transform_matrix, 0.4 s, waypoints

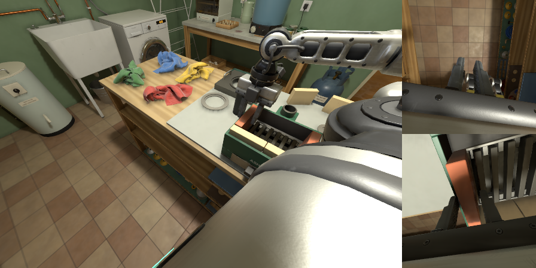R 280 -387 144, -2 13 -99, -98 -21 0, 38. L 406 240 288, 26 0 -96, 0 -100 0, 18. Base. Head -38 50. Camera 100 -48 473, 50 -40 -76, -62 -78 0
right matrix: 0.204 -0.979 -0.022 0.280 -0.971 -0.205 0.125 -0.387 -0.127 -0.004 -0.992 0.144; gripper: 0.038
left matrix: 0.965 0.001 0.263 0.406 0.001 -1.000 -0.001 0.240 0.263 0.001 -0.965 0.288; gripper: 0.018
base: 0.000 0.000 0.000
head: -0.672 0.871

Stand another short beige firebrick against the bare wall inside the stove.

right matrix: 0.204 -0.979 -0.024 0.281 -0.971 -0.205 0.124 -0.389 -0.126 -0.002 -0.992 0.158
